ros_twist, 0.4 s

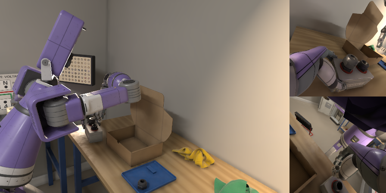R 349 18 163, 0 -1 -100, -95 -31 0, 15, tips 15 31 124, 24 60 125, 6 62 125, -10 44 56. L 364 168 46, -18 -82 -54, -98 21 0, 70, tips 15 -4 124, 23 -90 126, 6 -90 125, -10 -43 55. Base. Camera -155 -968 626, 61 74 -29, 78 -62 6

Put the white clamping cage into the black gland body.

right_twist: {linear: {x: -0.004, y: 0.130, z: -0.058}, angular: {x: 0.00, y: 0.00, z: 0.33}}
right_gripper: {position: 0.001}
right_thumb: {thumb_x: 0.000, thumb_y: 0.000, thumb_z: 0.000}
right_index: {index_x: 0.000, index_y: 0.000, index_z: 0.000}
right_middle: {middle_x: 0.000, middle_y: 0.000, middle_z: 0.000}
right_ring: {ring_x: 0.000, ring_y: 0.000, ring_z: 0.000}
left_twist: {linear: {x: 0.000, y: 0.000, z: 0.000}, angular: {x: 0.00, y: 0.00, z: 0.00}}
left_gripper: {position: 0.056}
left_thumb: {thumb_x: 0.000, thumb_y: 0.000, thumb_z: 0.000}
left_index: {index_x: 0.000, index_y: 0.000, index_z: 0.000}
left_middle: {middle_x: 0.000, middle_y: 0.000, middle_z: 0.000}
left_ring: {ring_x: 0.000, ring_y: 0.000, ring_z: 0.000}
cmd_vel: {linear: {x: 0.000, y: 0.000}, angular: {z: 0.000}}
